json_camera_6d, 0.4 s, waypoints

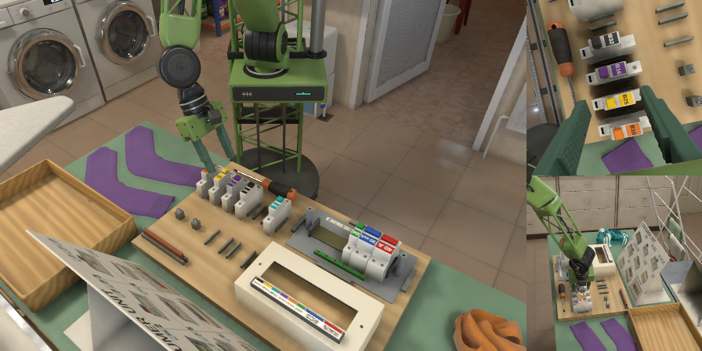R -100 -30 935, 35 85 41, -61 53 -59, 58. Base. Camera 720, -3 -75 -66
{"arm": {"position": [-0.100, -0.030, 0.935], "rotation": [0.715, 0.044, -0.698, -0.608, 0.532, -0.590], "gripper": 0.058}, "base": [0.000, 0.000, 0.000]}

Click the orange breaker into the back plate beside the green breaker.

{"arm": {"position": [-0.139, -0.044, 0.955], "rotation": [0.722, 0.047, -0.690, -0.601, 0.538, -0.592], "gripper": 0.058}, "base": [0.000, 0.000, 0.000]}
